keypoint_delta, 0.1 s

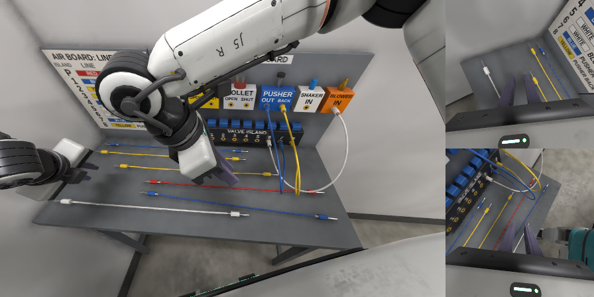R 17 307 202, 45 88 13, 29 0 -96, 24. L -412 392 266, -34 81 49, 42 -33 84, 24. Base. Head -13 47. Camera 484, 0 73 68, 100 0 0

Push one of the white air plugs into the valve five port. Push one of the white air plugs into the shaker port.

R496533491511501483499499481 L471505498472510472481501466 B500500500
